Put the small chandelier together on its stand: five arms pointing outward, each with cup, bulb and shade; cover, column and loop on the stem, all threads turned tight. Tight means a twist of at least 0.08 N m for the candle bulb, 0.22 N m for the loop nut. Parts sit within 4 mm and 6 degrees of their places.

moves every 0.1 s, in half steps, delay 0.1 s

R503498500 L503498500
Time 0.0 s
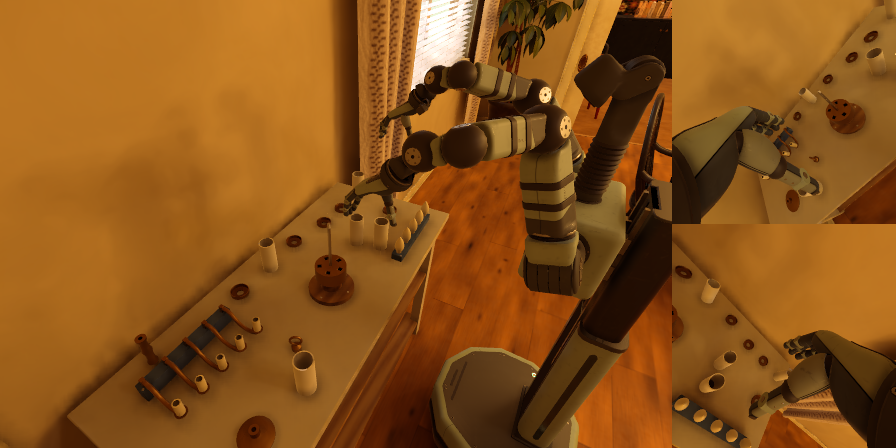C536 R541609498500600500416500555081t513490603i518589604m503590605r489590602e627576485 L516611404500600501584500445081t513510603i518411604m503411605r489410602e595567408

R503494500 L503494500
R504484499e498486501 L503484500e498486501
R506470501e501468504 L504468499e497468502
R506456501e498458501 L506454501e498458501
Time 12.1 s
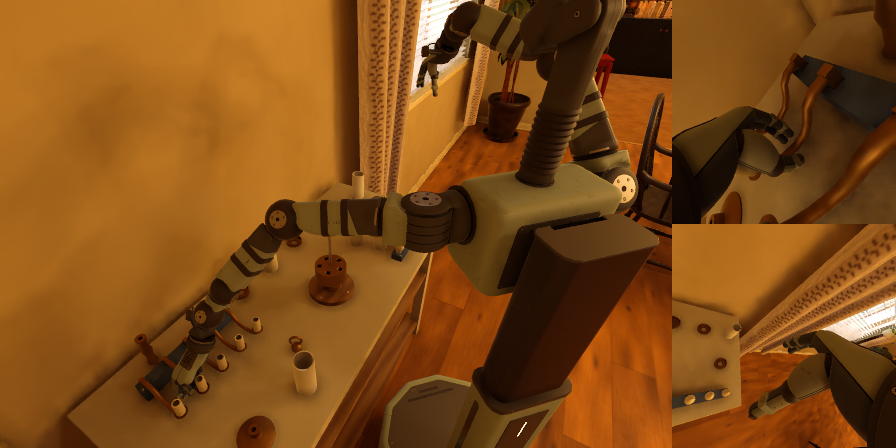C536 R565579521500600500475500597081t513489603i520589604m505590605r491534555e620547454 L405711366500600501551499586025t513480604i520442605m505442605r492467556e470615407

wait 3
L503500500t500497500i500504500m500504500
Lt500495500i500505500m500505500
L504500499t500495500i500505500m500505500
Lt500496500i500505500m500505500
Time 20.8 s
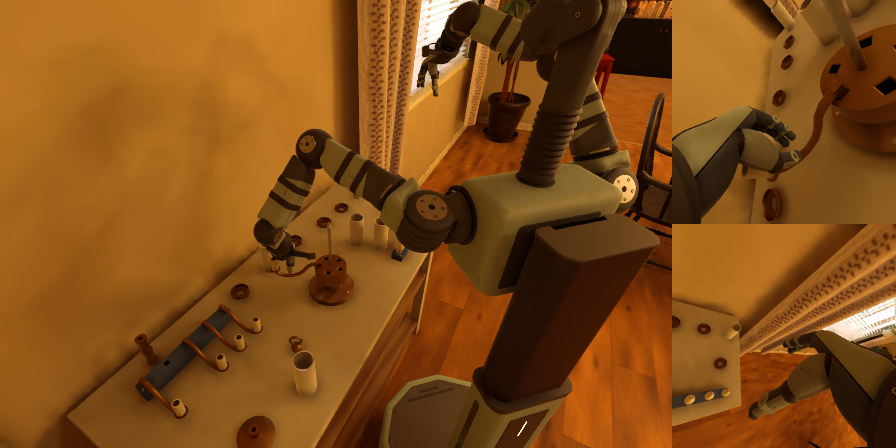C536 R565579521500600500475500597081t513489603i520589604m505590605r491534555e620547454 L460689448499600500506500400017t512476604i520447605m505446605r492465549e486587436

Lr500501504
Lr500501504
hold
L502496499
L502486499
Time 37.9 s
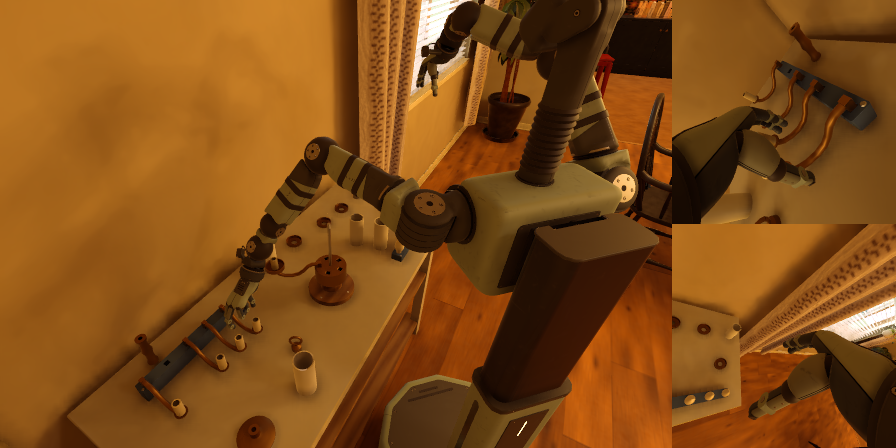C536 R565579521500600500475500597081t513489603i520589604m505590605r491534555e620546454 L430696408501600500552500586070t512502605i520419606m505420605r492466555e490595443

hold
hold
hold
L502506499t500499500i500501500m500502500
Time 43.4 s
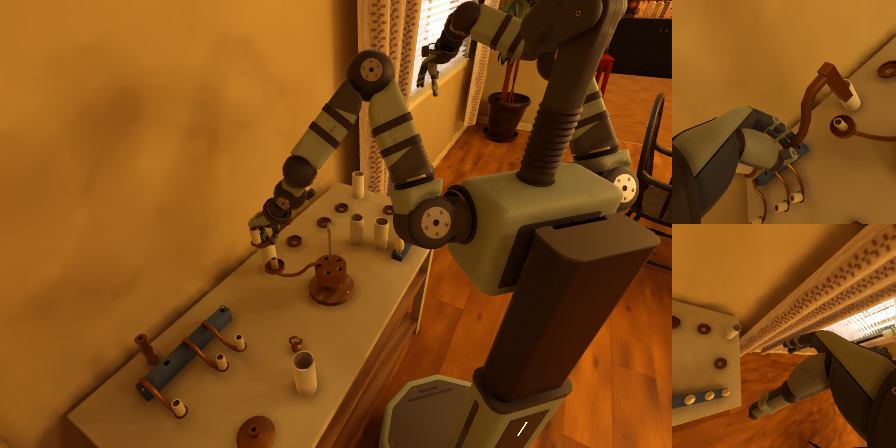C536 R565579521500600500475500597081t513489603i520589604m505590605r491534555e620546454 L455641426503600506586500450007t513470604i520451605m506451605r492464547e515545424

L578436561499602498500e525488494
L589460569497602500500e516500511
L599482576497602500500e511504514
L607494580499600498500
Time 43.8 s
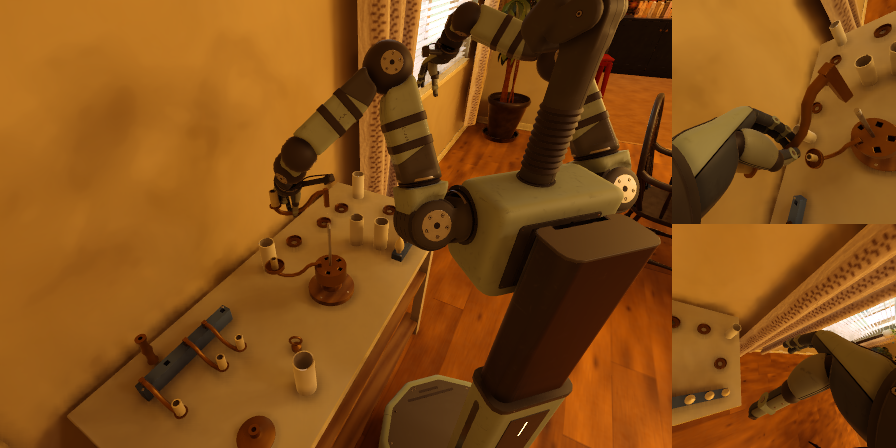C536 R565580521500600500475500597081t513489603i520589604m505590605r491534555e620547454 L472629439504600501530500405007t513470604i520451605m506451605r492464547e522540419

L610498580499600498500
L611498579500600500500
L611502579500600500500e502510519
L603510575500600497500e488512517
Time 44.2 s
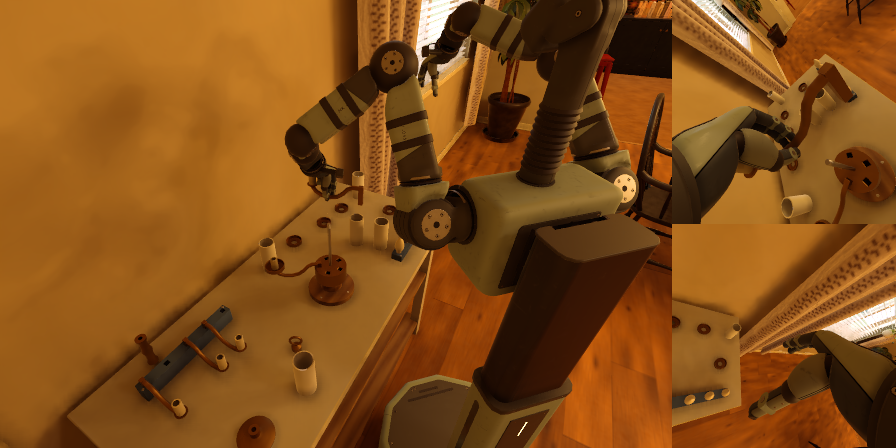C536 R565579521500600500475500597081t513489603i520589604m505590605r491534555e620547454 L494629456503600498459499409007t513470604i520451605m506451605r492464547e526542424

L592520566502600499500e471520522
L573544551502598499500e462538543
L552568536502598499500e456554558
L533594520502598499500e461578579
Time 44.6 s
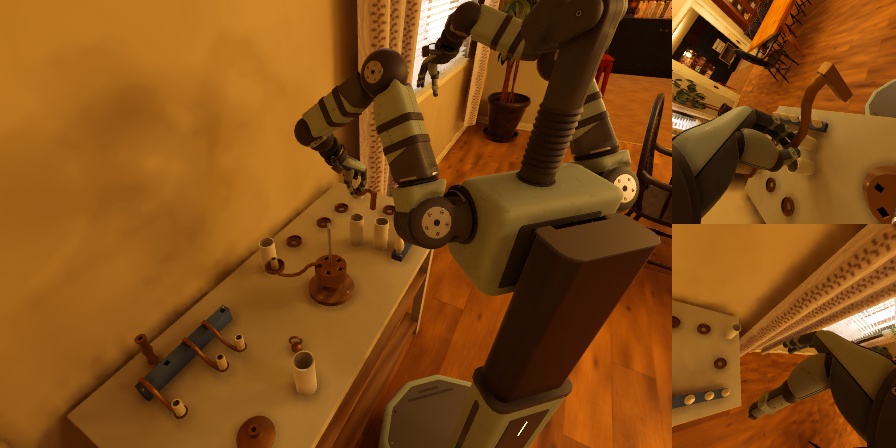C536 R565579521500600500475500597081t513489603i520589604m505590605r491534555e620547454 L511636469501600497408499460007t513470604i520451605m506451605r492464547e522546429

L516614508502598499500
L507626500502596499500e493606588
L505626496503596500500e506606578
L505612494503586500500
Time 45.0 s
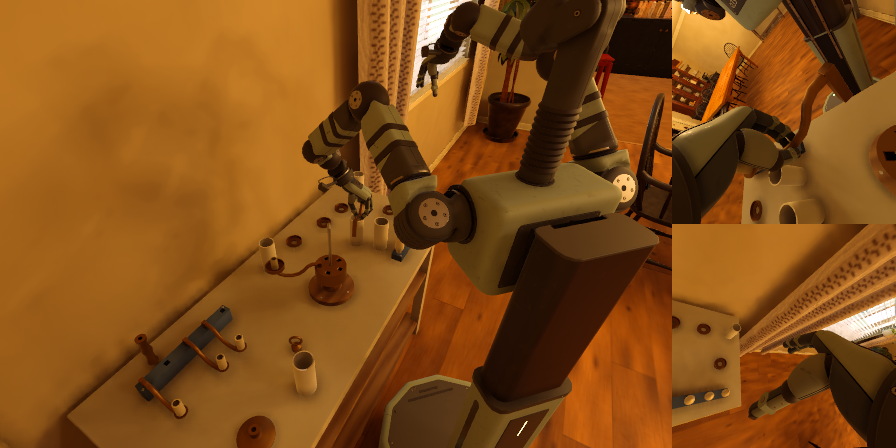C536 R565580521500600500475500597081t513489603i520589604m505590605r491534555e620547454 L514661472499600498405500530007t513470604i520451605m506451605r492464547e517565447

L506594495502574499500
L505564496502552499500
L502538496502530499500t502486495i498508497
L500518497501516502500
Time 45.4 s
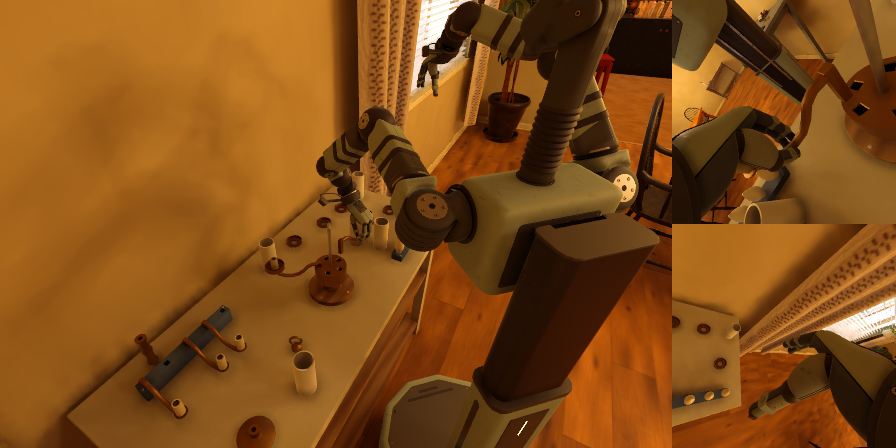C536 R565579521500600500475500597081t513489603i520589604m505590605r491534555e620546454 L514679472500600499430501571007t513470604i520451605m506451605r492464547e523583458

L500508497501508502500
L502502499501504502500
L502500499
hold
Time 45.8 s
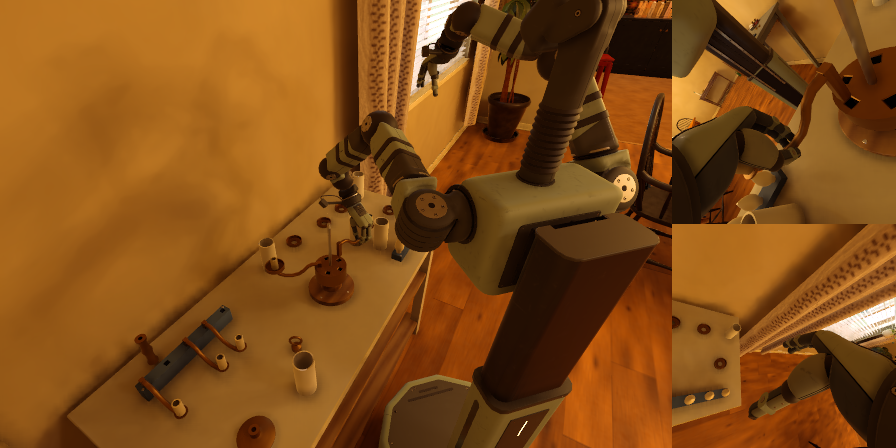C536 R565579521500600500475500597081t513489603i520589604m505590605r491534555e620546454 L514682472499600500434500575007t513470604i519451605m506451605r492464547e525586460

L502498496500500500500
hold
hold
hold
L501506494501502494500
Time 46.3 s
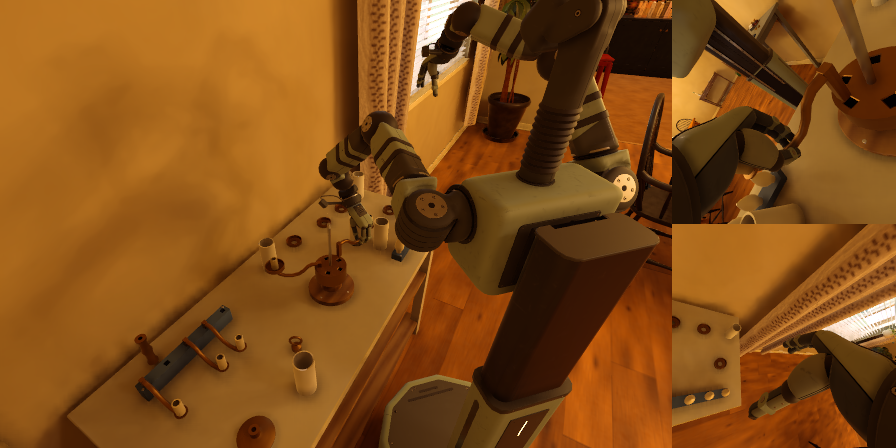C536 R565579521500600500475500597081t513489603i520589604m505590605r491534555e620546454 L514682472499600500434500575007t513470604i519451605m506451605r492464547e525586460

L500512490501506492500
L500514490501506492500
L501512494
L502510496500502497500
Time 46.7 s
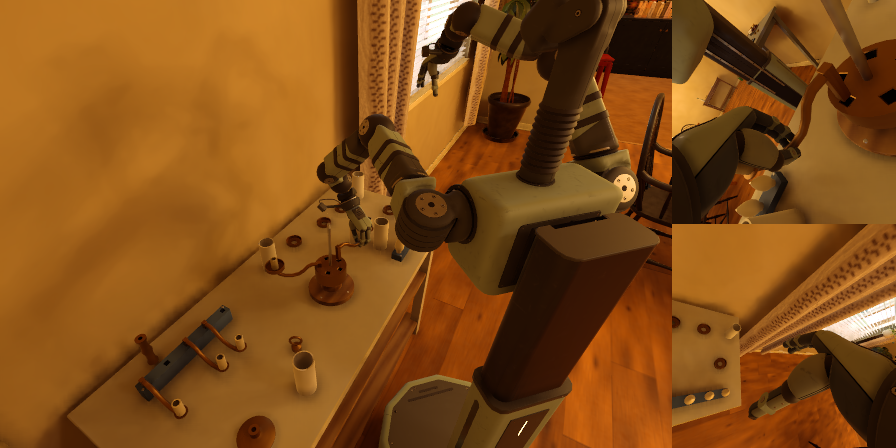C536 R565579521500600500475500597081t513489603i520589604m505590605r491534555e620546454 L514684470504600500436502577007t513470604i519451605m506451605r492464547e523588460

L502506496
L500504497
L502504499
L504502499
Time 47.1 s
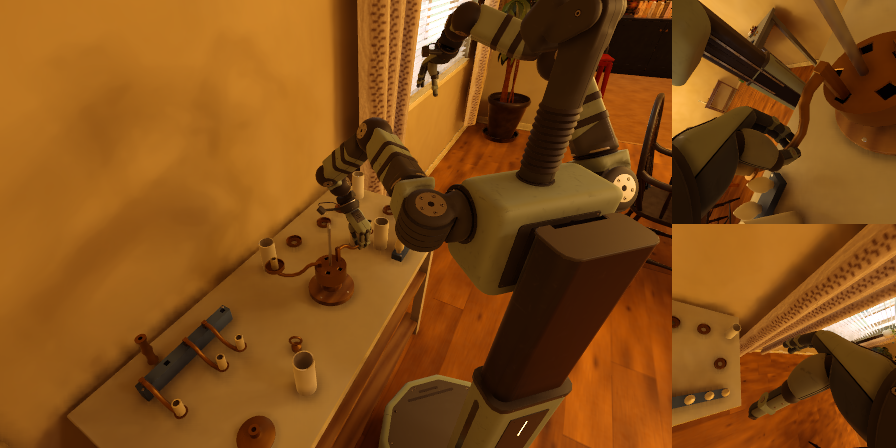C536 R565579521500600500475500597081t513489603i520589604m505590605r491534555e620546454 L514686470505600500437503578007t513470604i519451605m506451605r492464547e522590460

L506500498t500486495
L506500498
L504502495
L501502494
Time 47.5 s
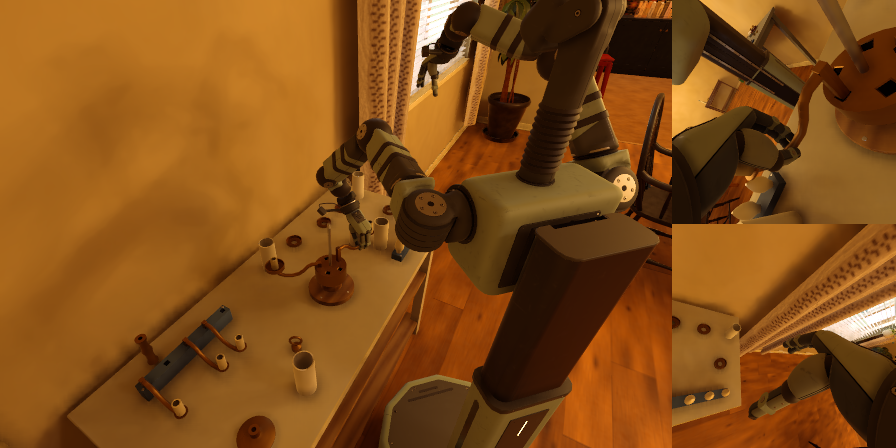C536 R565579521500600500475500597081t513489603i520589604m505590605r491534555e620546454 L514687470505600500437503578007t513470604i519451605m506451605r492464547e522591460

L499502496
L499502498
L500502500
L503502500
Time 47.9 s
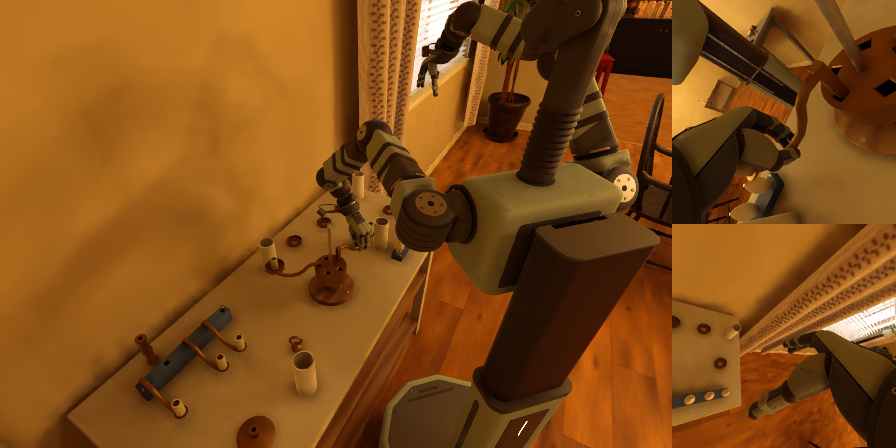C536 R565579521500600500475500597081t513489603i520589604m505590605r491534555e620546454 L514688470505600500437503578007t513470604i519451605m506451605r492464547e522592460

L504502499
hold
L503500498
hold
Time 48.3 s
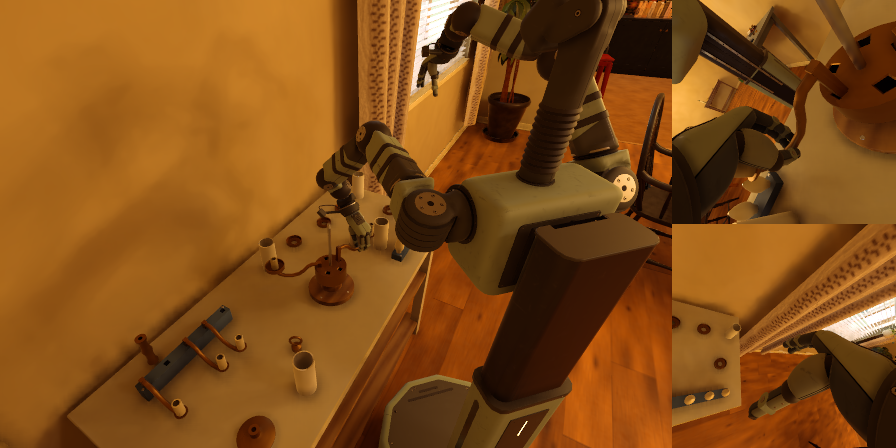C536 R565579521500600500475500597081t513489603i520589604m505590605r491534555e620546454 L514689470505600500437503578007t513470604i519451605m506451605r492464547e522592460

hold
hold
L502494496501500502500
L503492498
L503492498
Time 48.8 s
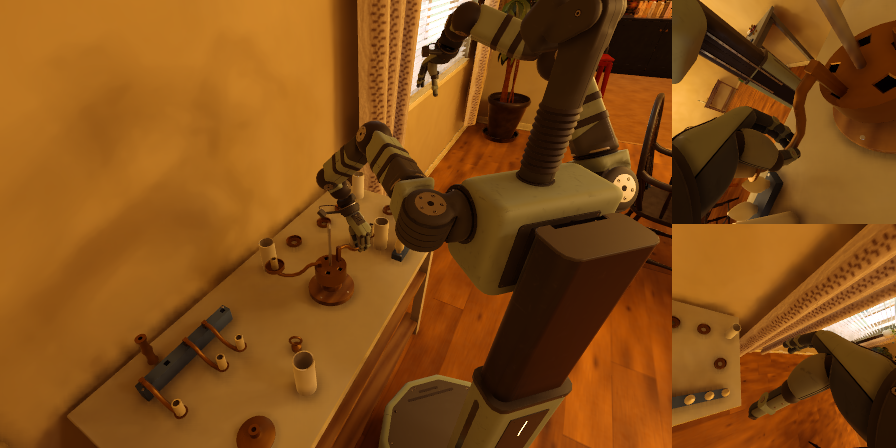C536 R565579521500600500475500597081t513489603i520589604m505590605r491534555e620546454 L514689470505600500437503578007t513470604i519451605m506451605r492464547e522592460

L502494496
L502496496
L503498498
L504500499
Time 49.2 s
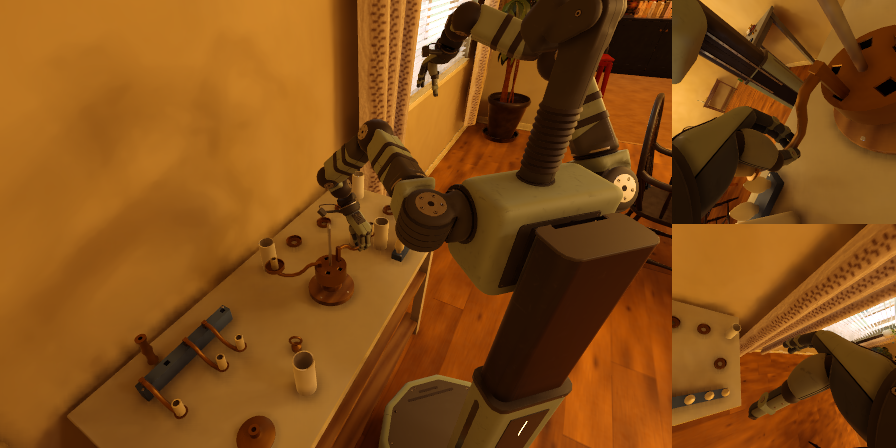C536 R565579521500600500475500597081t513489603i520589604m505590605r491534555e620546454 L514688470504600501437502578007t512470604i519451605m506451605r492464547e523591460

L504500499
L503500500t501487496m499508496
L500500500
L498500497
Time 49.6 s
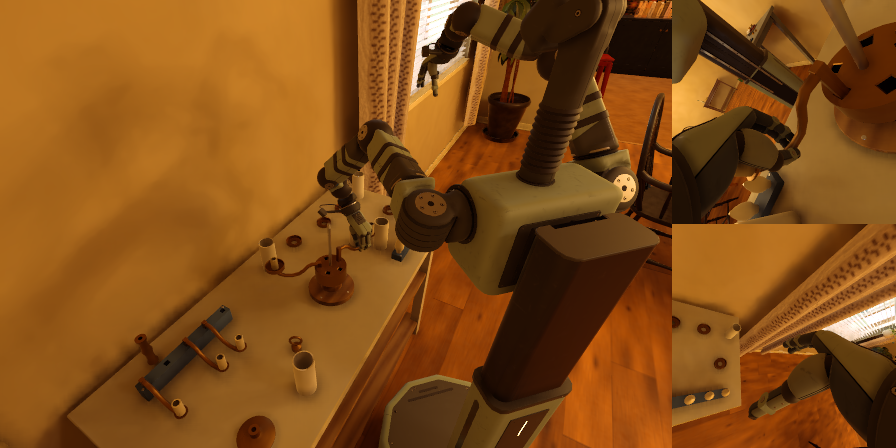C536 R565579521500600500475500597081t513489603i520589604m505590605r491534555e620546454 L514688471504600500437502578007t513471604i519451605m505451605r492464547e522592461

L501500494
hold
L504500495
hold
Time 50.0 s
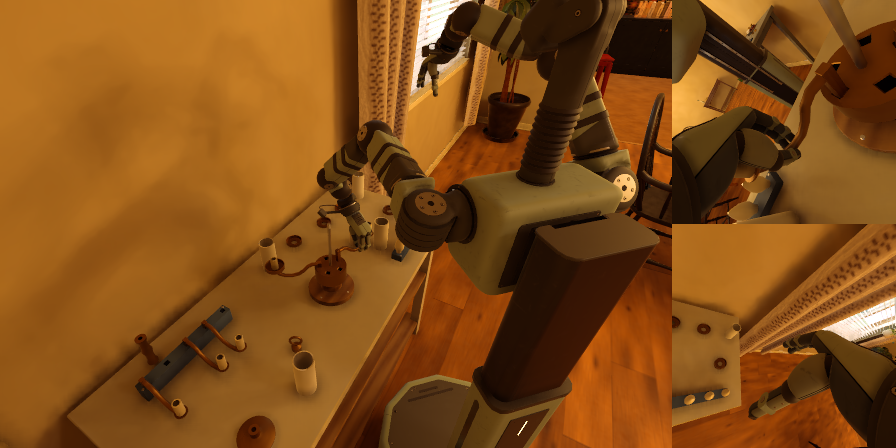C536 R565579521500600500475500597081t513489603i520589604m505590605r491534555e620546454 L514689470504600501437502578007t512471604i519451605m505452605r492464547e522592461

L502500499
L502500499
hold
hold
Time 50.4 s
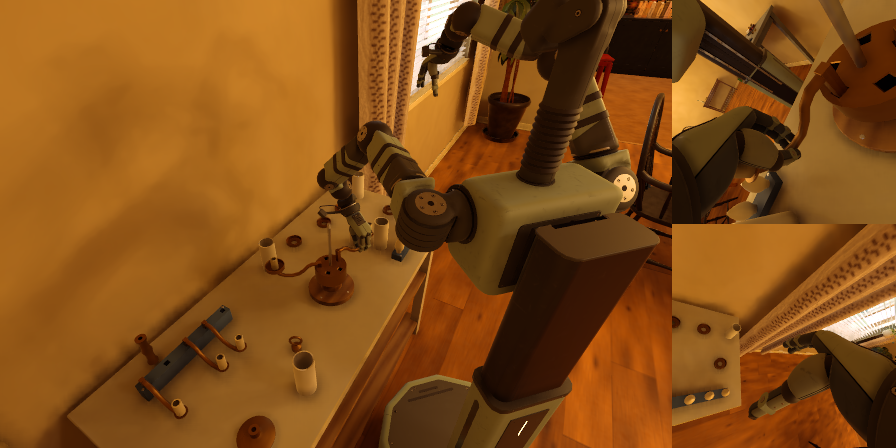C536 R565579521500600500475500597081t513489603i520589604m505590605r491534555e620546454 L514689470504600501437502578007t512471604i519451605m505452605r492464547e522592461

hold
hold
Lt501492498i500503499m500503499
Lt501500500i500501500m500501500
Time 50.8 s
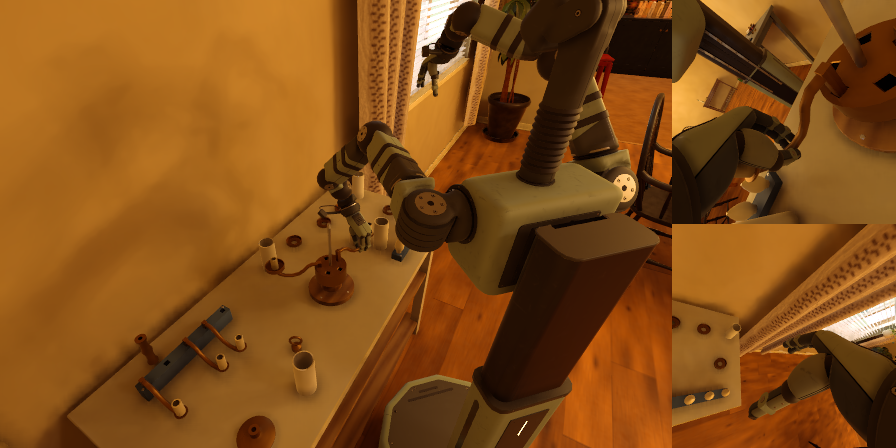C536 R565579521500600500475500597081t513489603i520589604m505590605r491534555e620546454 L514689470504600501437502578007t512471604i519451605m505452605r492464547e522592461

Lt500501500i500499500m500499500
hold
Lt500500499i500499500m500499500
Lt500503500i500495500m500495500r500501503
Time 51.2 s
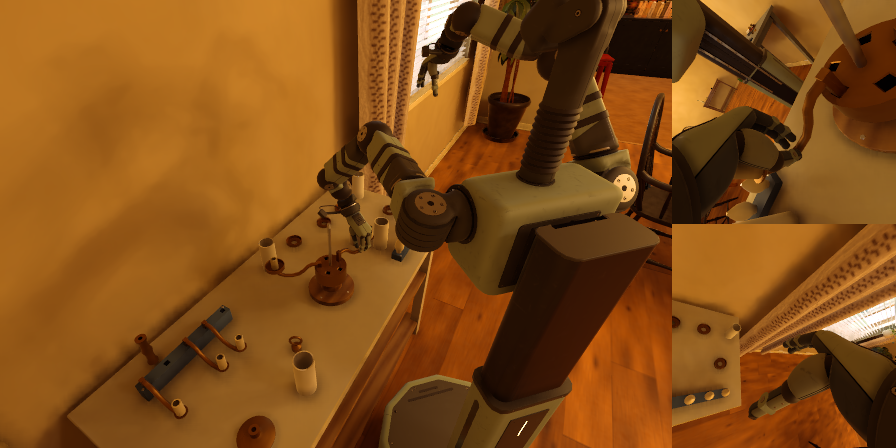C536 R565579521500600500475500597081t513489603i520589604m505590605r491534555e620546454 L514689470504600501437502578010t513473605i519451605m505451605r492464547e522592461

Lt500507500i500492500m500492500r500502505
Lm500493500r500502505
Lr500501505
Li501498500r500500504
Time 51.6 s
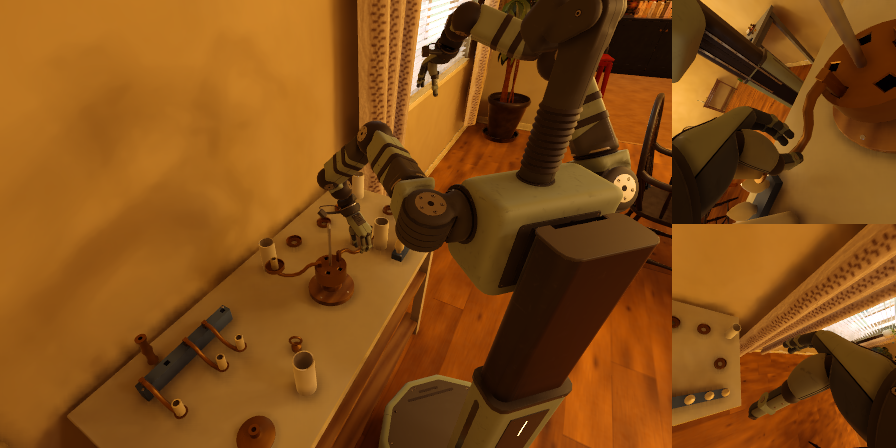C536 R565579521500600500475500597081t513489603i520589604m505590605r491534555e620546454 L514689470504600501437502578022t513478604i519444605m505444605r492466551e522592461

L502494496
L502484496
L502464499
L502442499
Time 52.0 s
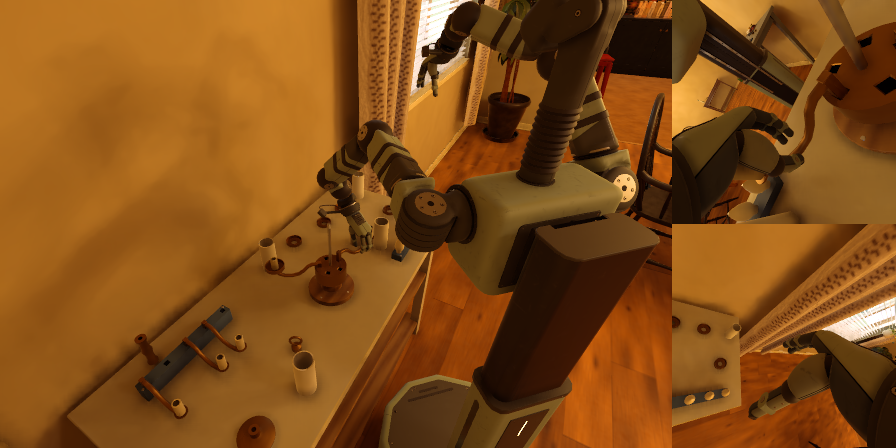C536 R565579521500600500475500597081t513489603i520589604m505590605r491534555e620546454 L514688470504600501437502578025t513479604i520442605m505442605r492466555e523591460

L492434493
L478440484500500503500
L458460474e480468483
L438482464499500506500e472484486
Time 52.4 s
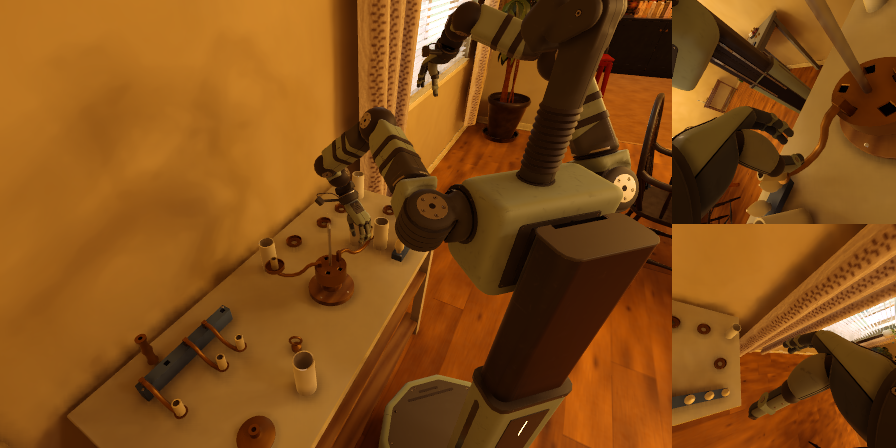C536 R565579521500600500475500597081t513489603i520589604m505590605r491534555e620546454 L512676469504600501437502578025t513479604i520442605m505442605r492466555e523582458

L433500460
L441508464498500504500
L459514476
L482520486500500503500
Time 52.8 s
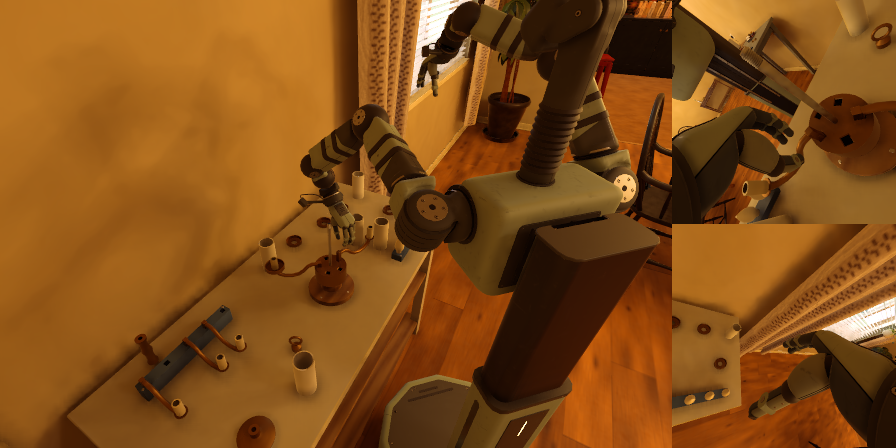C536 R565579521500600500475500597081t513489603i520589604m505590605r491534555e620547454 L498675462501600500437501577025t513479604i520442605m505442605r492466555e518581456

L498526494
L503526498
L503524498
L502520499
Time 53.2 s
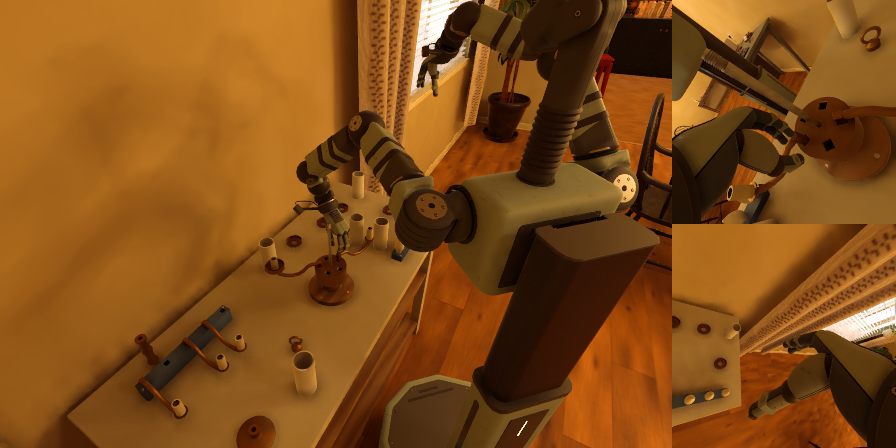C536 R565579521500600500475500597081t513489603i520589604m505590605r491534555e620546454 L496680460500600500437500577025t513479604i520442605m505442605r492466555e516585457

L503516498
L503508498
L503504498
Li500499501
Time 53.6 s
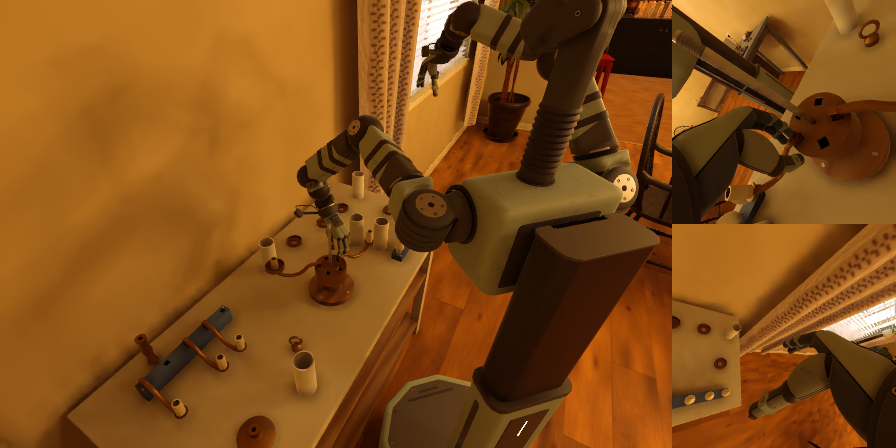C536 R565579521500600500475500597081t513489603i520589604m505590605r491534555e620546454 L496683460500600500437500577025t513479604i520442605m505442605r492466555e516588458

hold
hold
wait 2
Lt500503500i499494501m500496500
L502502499t500507500i499489501m500493500
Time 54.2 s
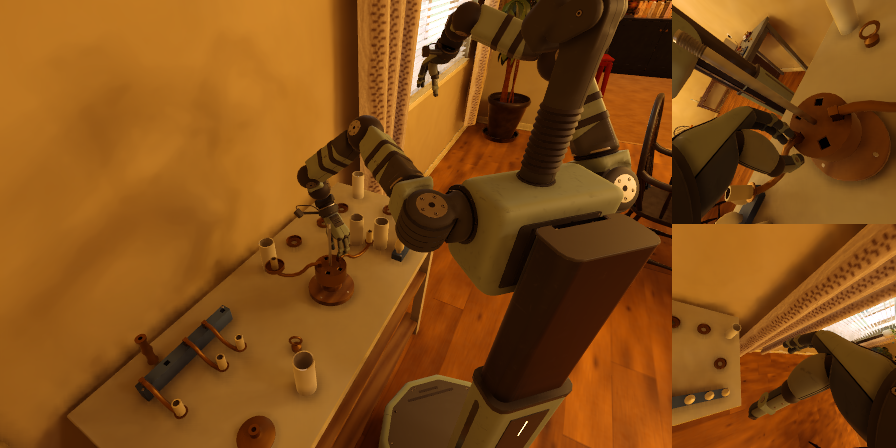C536 R565579521500600500475500597081t513489603i520589604m505590605r491534555e620547454 L496683460500600499437500577025t513480604i520443605m505442605r492466555e516588457

L502500499t500510500i499484500m500490500
L503498498t500511500i499479499m500489500
L503492498t500511500i500480498m500489500
L502480503501496502500t500511500i501491500m500489500
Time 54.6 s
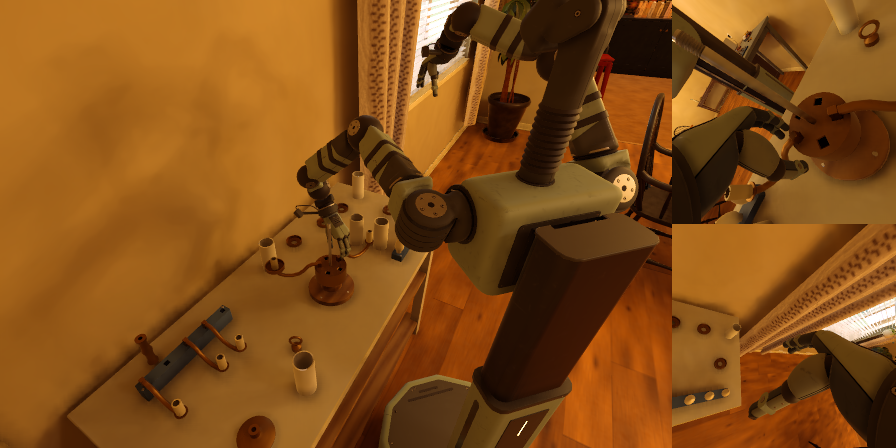C536 R565580521500600500475500597081t513489603i520589604m505590605r491534555e620547454 L495683460500600500437500577051t512491605i519425605m505430605r492466555e516588457

L502472516501486502500t500510500m500491500
L501470532500474500500
L498474554500456500500
L493478575500440500500i500501500
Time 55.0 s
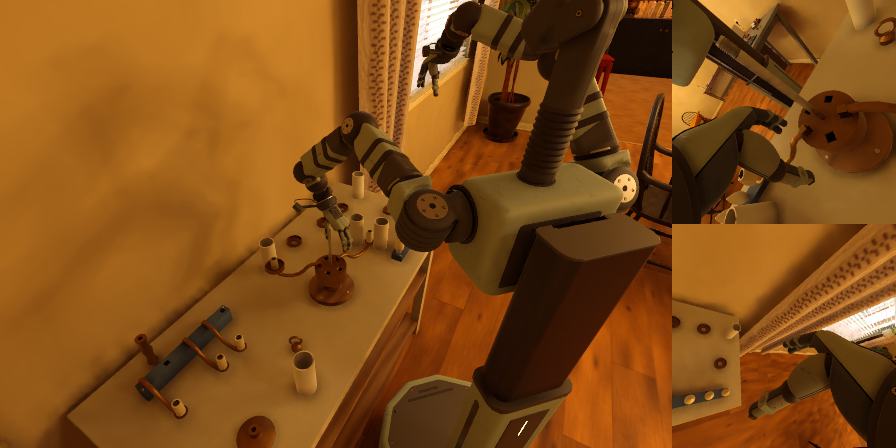C536 R565579521500600500475500597081t513489603i520589604m505590605r491534555e620546454 L495678466500600500427500568070t512502605i520419605m505420605r492466555e512584455

L487486592500424500500
L478492601501412502500
L463496598501406502500
L447498587501406502500
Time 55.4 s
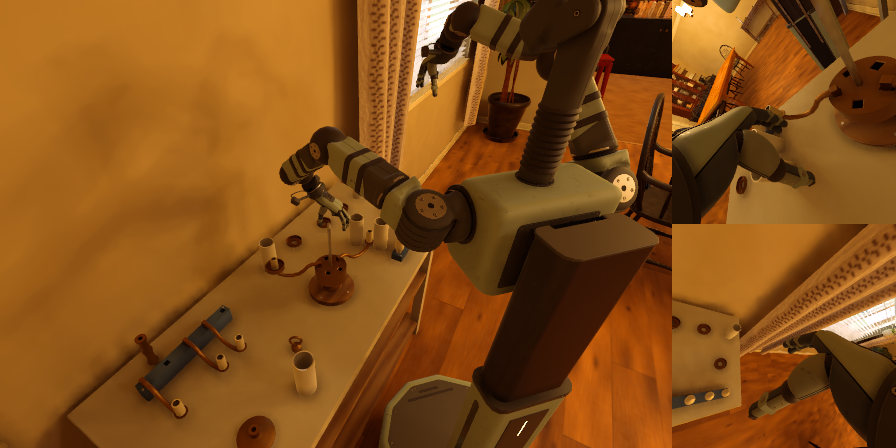C536 R565579521501600500475500597081t513489603i520589604m505590605r491534555e620546454 L491675486499600499401500517070t512502605i520420605m505420605r492466555e493589444

L428500571501406502500
L413500560501406502500
L403502547501408502500
L400508537501408502500
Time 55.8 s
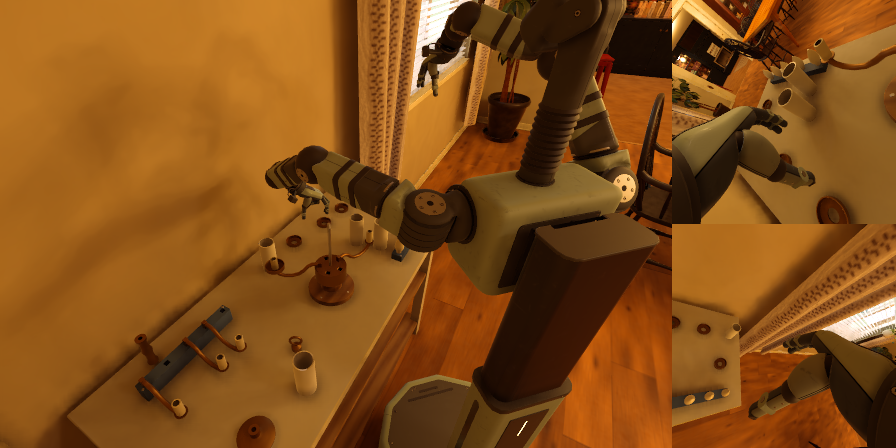C536 R565579521500600500475500597081t513489603i520589604m505590605r491534555e620546454 L474675501500600499413500450070t512502605i520420605m505420605r492466555e484598437

L413522530501408502500
L429540525501406504500
L452562516501408504500
L472576509501412504500
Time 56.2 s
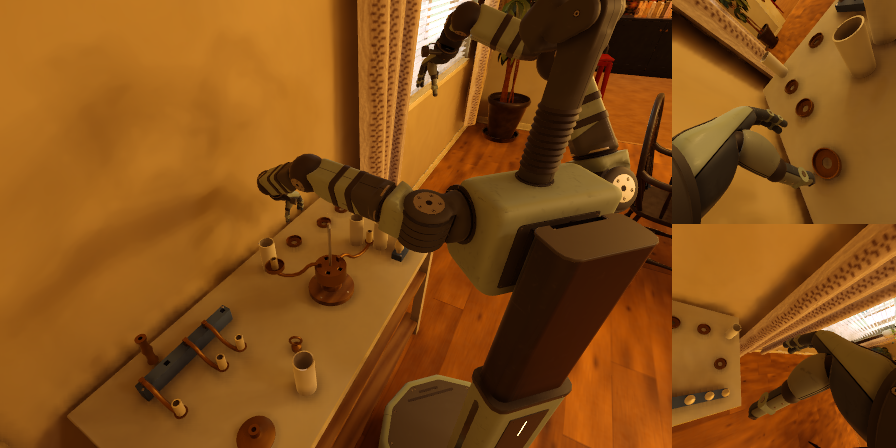C536 R565579521500600500475500597081t513489603i520589604m505590605r491534555e620546454 L456681508501600500464500407070t512502605i520420605m505420605r492466555e481601434

L488582501500424503500
L499576498500438503500
L505558496500456503500e508528511
L506536495500472503500
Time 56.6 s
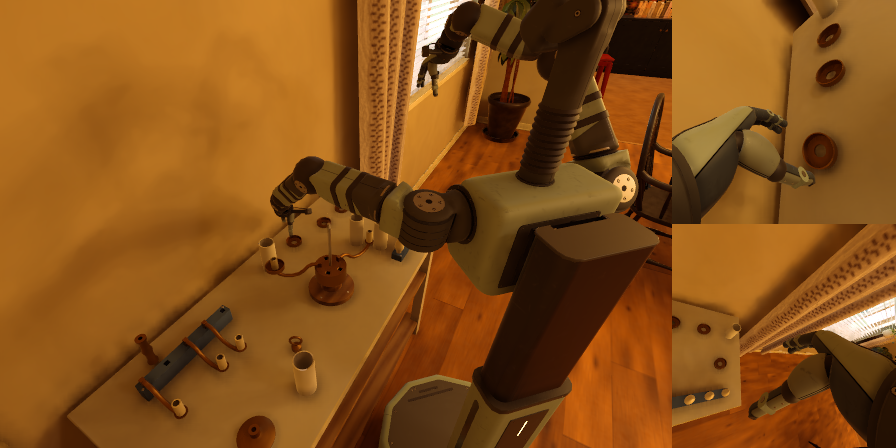C536 R565579521500600500475500597081t513489603i520589604m505590605r491534555e620546454 L453697509501600500516500401070t512502605i520420605m505420605r492466555e483604436

L504516495500486503500
hold
hold
hold
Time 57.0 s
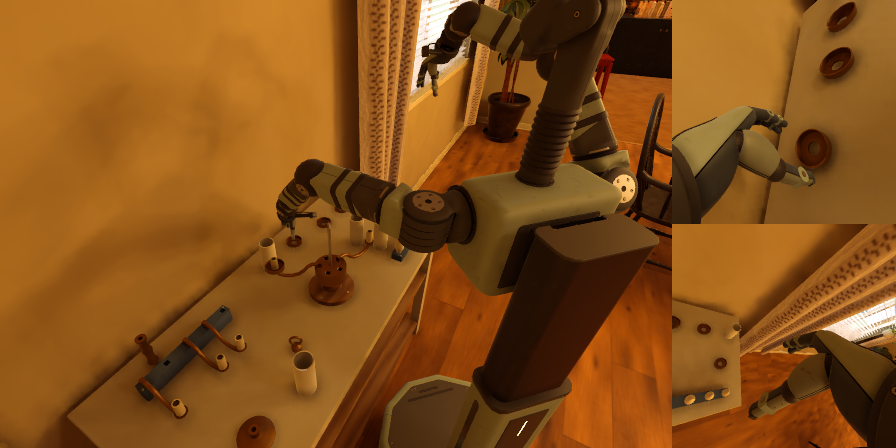C536 R565579521500600500475500597081t513489603i520589604m505590605r491534555e620547454 L453700508500600500525500403070t512502605i520420605m505420605r492466555e483606436

hold
L504510502
L505522504
L508540504
L508550504
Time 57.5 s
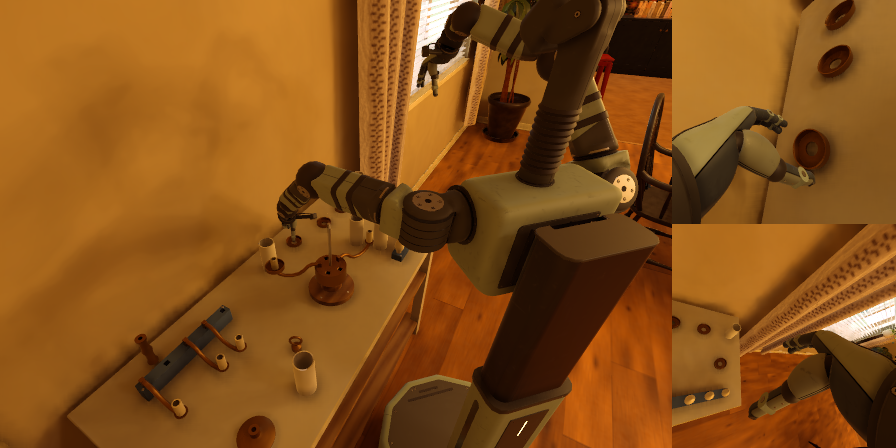C536 R565579521500600500475500597081t513489603i520589604m505590605r491534555e620547454 L453703509500600500525500403070t512502605i520420605m505420605r492466555e484609437

L506544501
L503526498
L503510498
hold
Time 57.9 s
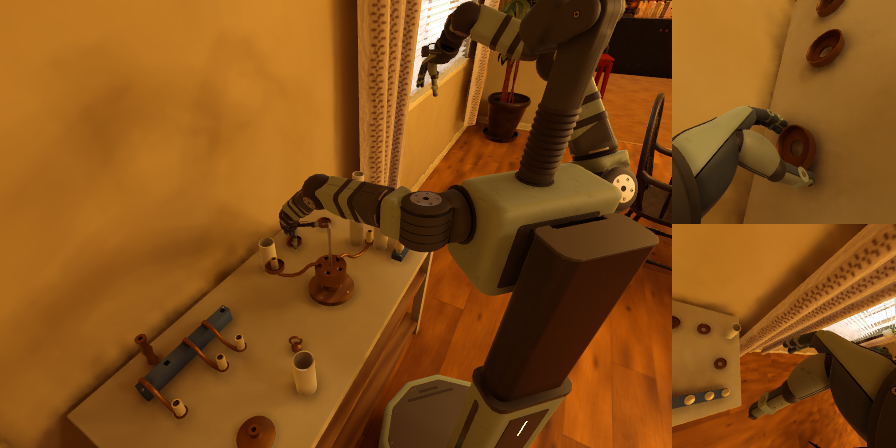C536 R565579521500600500475500597081t513489603i520589604m505590605r491534555e620547454 L454712510500600500525500403070t512502605i520420605m505420605r492466555e487618439

hold
hold
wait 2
L500496497
hold
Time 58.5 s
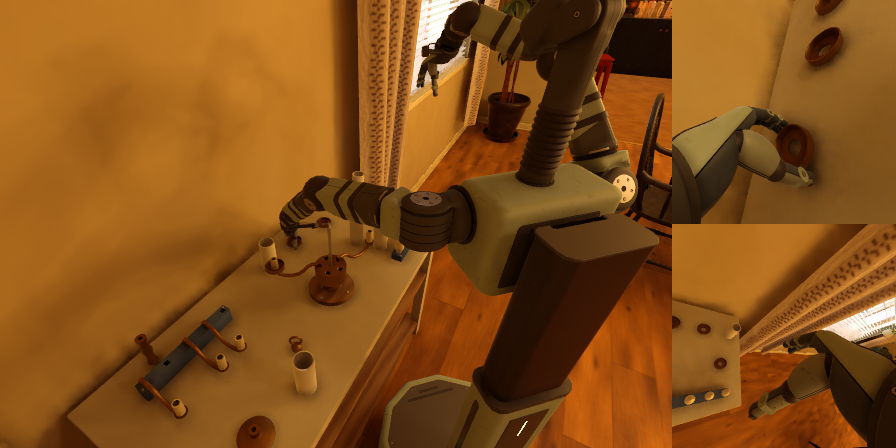C536 R565579521500600500475500597081t513489603i520589604m505590605r491534555e620547454 L454713510500600500525500403070t512502605i520420605m505420605r492466555e487619439

hold
L503496498
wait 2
Lt500497500i500504500m500504500
Lt500493500i500508500m500507500
Lt500491500i500510500m500510500
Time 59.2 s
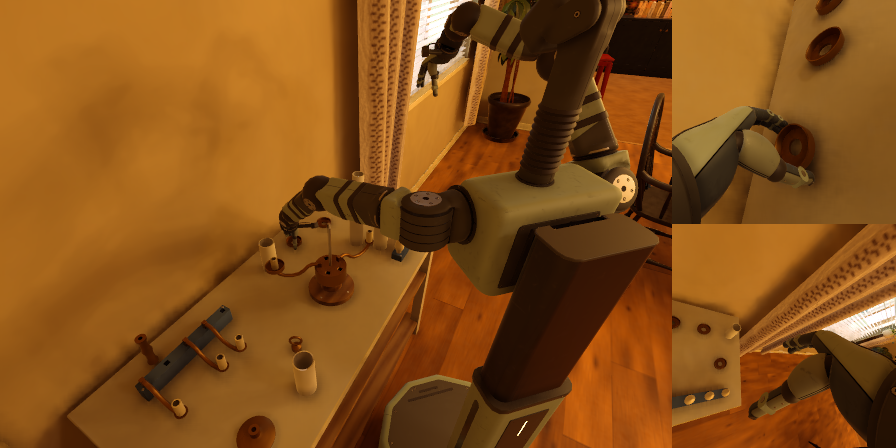C536 R565579521500600500475500597081t513489603i520589604m505590605r491534555e620547454 L454712510500600500525500403066t512501605i520422605m505422605r492466555e487619439

Lt500490500i500506500m500505500
Lt500501500i500501500m500505500
Lt500496500i500503500m500502500
Lt501486500i499508500m500506499r500500498
Lt502475497i499512499m500510498
L505490496500504500500t502474497i499513499m500511498r500500498
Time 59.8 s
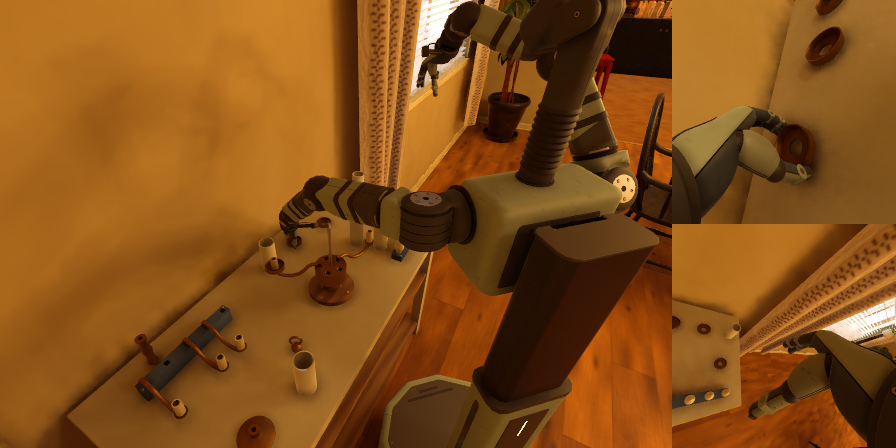C536 R565579521500600500475500597081t513489603i520589604m505590605r491534555e620547454 L454712510500600500525500403055t512496605i520428605m505429605r492466555e487619439

L508480497500508500500t501474496i499514499m500512498r500500498
L517464492500520500500r500500498
L531444484500536500500r500500498
L544420479500556500500r500500498
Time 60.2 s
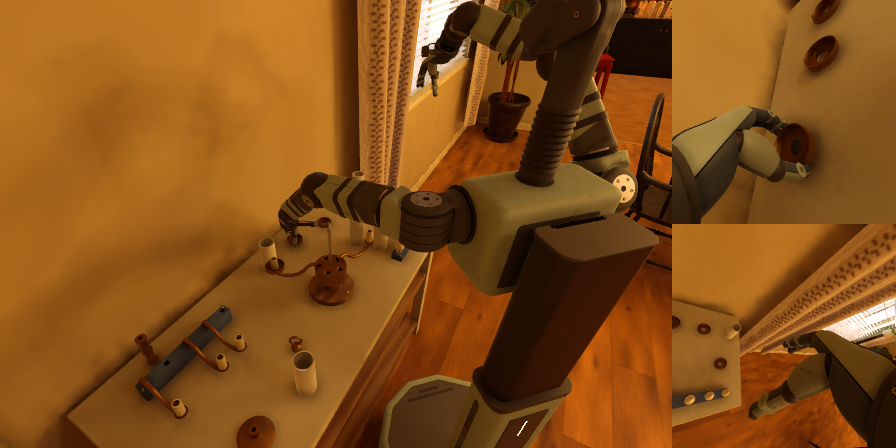C536 R565579521500600500475500597081t513489603i520589604m505590605r491534555e620547454 L455709509500600500518500402053t513494605i520428605m505429605r492466552e485615438

L558400474499576498500
L569394469499588498500r500500498
L576392465499596498500
L584404462499598498500
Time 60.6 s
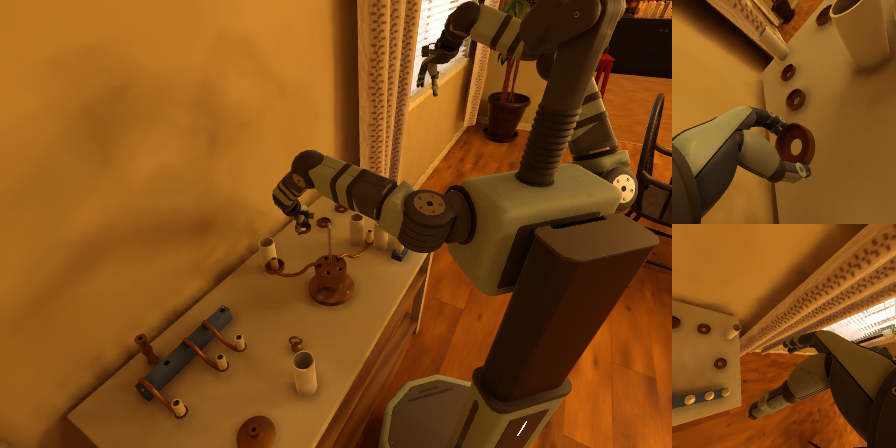C536 R565579521500600500475500597081t513489603i520589604m505590605r491534555e620547454 L466690504500600500467500405053t512494605i520428605m505429605r492466550e482597434

L593422461499600498500r500499499
L604446455499600498500
L615466449499600498500
L621482445499598498500r500499499
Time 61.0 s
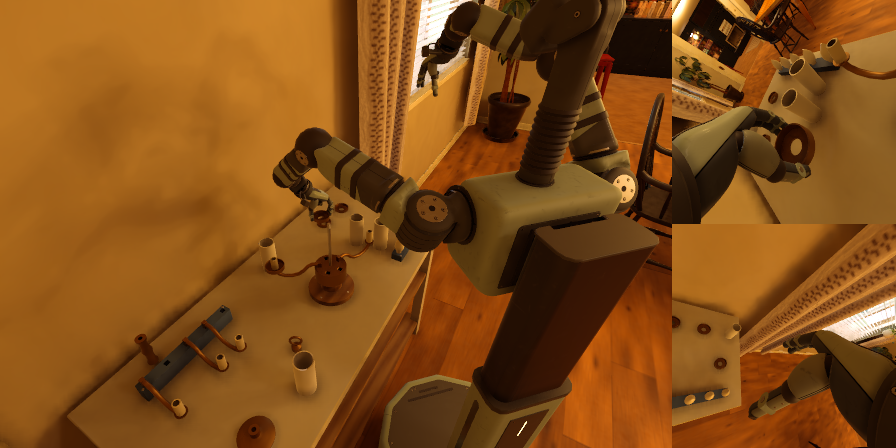C536 R565579521500600500475500597081t513489603i520589604m505590605r491534555e620547454 L485674496499600500413500451053t512494605i520428605m505429605r492465548e487585436

L627492443499598498500e570468550
L619498446499592498500
L604500452499580498500
L580498463500560500500
